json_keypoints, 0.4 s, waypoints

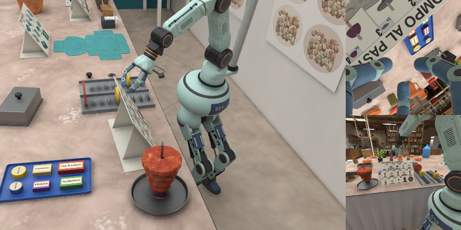R 81 -628 327, 2 -64 -77, 14 -76 63, 33, tips 0 -25 146, 21 12 146, -21 13 147. Base. Camera 1196 -1258 1060, -65 51 -56, 58 81 6
{"arm": {"points": [78.9, -551.7, 419.5, 77.4, -607.9, 310.2, 84.8, -648.4, 343.8], "thumb": [0.0, -24.6, 146.2], "index": [21.0, 12.2, 146.5], "middle": [-21.4, 12.6, 146.7]}, "base": [0.0, 0.0, 0.000]}

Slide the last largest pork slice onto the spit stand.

{"arm": {"points": [-60.8, -622.7, 424.7, -78.2, -654.5, 307.2, -75.2, -702.0, 331.9], "thumb": [0.0, -24.7, 145.9], "index": [21.3, 12.7, 146.9], "middle": [-22.1, 12.1, 146.3]}}
